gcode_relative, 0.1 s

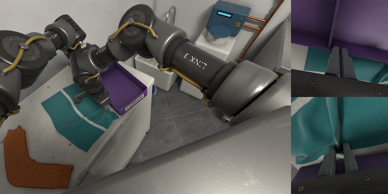R 511 53 863, 1 -1 -100, 90 43 0, 16. L 676 98 927, 0 0 -100, -91 -41 0, 4. Base. Camera 114 -24 1488, 51 -18 -84, -34 -94 0

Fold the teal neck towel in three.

T1 G91 G1 X0.0 Y0.0 Z0.0 A0.0 B0.0 C0.0 S12.1
T2 G91 G1 X0.0 Y0.0 Z0.0 A0.0 B0.0 C0.0 S7.2
